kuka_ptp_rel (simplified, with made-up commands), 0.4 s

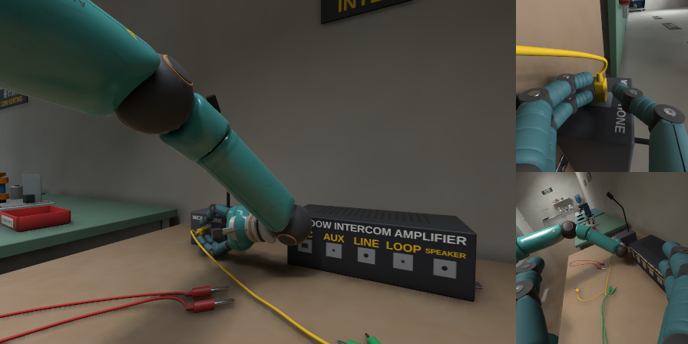R joints 51 50 21 103 -59 80 -108, 482 -214 343, 19 98 -7, 94 -20 -29, 126, tips 0 -75 146, 12 74 147, -12 74 147. L joints 106 38 -126 59 58 -97 -50, 633 434 50, 14 97 -21, 14 19 97, 20, tips 0 19 146, 12 -18 146, -12 -18 146. Torso joints 424. Base. Head 29 2. Camera 181 44 207, 87 48 -3, 48 -88 0

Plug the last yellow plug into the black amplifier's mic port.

R: PTP_REL {A1 0.08, A2 -0.02, A3 -0.12, A4 -0.07, A5 -0.07, A6 -0.02, A7 -0.01}
L: PTP_REL {A1 6.23, A2 5.06, A3 1.22, A4 15.32, A5 1.22, A6 -7.54, A7 4.72}
L: GRIP(20.6)
